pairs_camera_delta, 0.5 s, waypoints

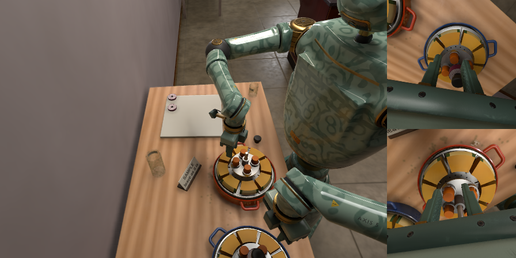R 139 75 856, 7 67 74, 49 -67 56, 36. L 216 258 610, 7 66 75, 32 70 -64, 36. Base. Camera 867, -7 -66 -75

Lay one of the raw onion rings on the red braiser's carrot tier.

R: position x=-105 y=-96 z=+133 rotation rx=+0.0 ry=+0.5 rz=-0.3 grip=+26 | L: position x=+0 y=+0 z=+0 | base forward=+0 left=+0 turn_left=+0.0
